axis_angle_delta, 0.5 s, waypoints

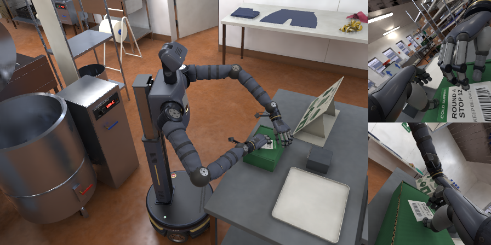R 552 -92 930, 40 41 -82, 56 60 57, 30, tips 13 24 124, 21 69 125, 4 70 125, -12 70 122, -28 72 109. L 657 -89 934, 16 -39 -91, -32 85 -42, 50, tips 15 -14 125, 21 -79 125, 4 -79 125, -12 -80 122, -27 -82 109. Base. Camera 356 -1320 2104, -15 76 -63, 99 13 -8

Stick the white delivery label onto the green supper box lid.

right position: 0.2 0.8 -1.3; rotation: 0.65 0.75 -0.08 0.8; gripper: 4.4; thumb: 1.1 -1.4 0.2; index: 0.0 0.0 0.0; middle: 0.0 0.0 0.0; ring: 0.0 0.0 0.0; little: 0.0 0.0 0.0
left position: 0.1 -0.1 -0.8; rotation: -0.77 0.63 -0.12 0.5; gripper: 5.6; thumb: 0.3 0.6 0.0; index: 0.0 -0.1 0.0; middle: 0.0 0.0 0.0; ring: 0.0 0.0 0.0; little: 0.0 0.0 0.0
base: 0.0 0.0 0.0
